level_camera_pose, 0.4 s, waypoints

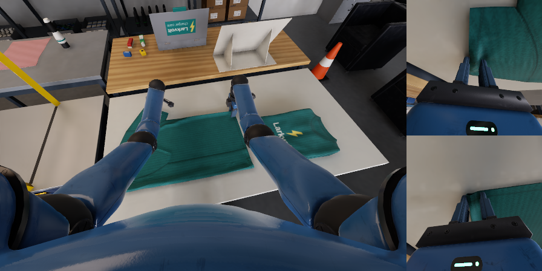R 173 732 583, 1 100 0, 21 0 -98, 28. L -300 728 603, -36 92 15, -39 0 -92, 25. Base. Head 0 60. Camera 746, 0 86 50, 100 0 0
R543683396501600500521500402028 L425682401464592515461500408025 B500500500 E500500

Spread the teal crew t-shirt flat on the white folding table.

R544684395500600500521500402024 L425683400464592516461500408020
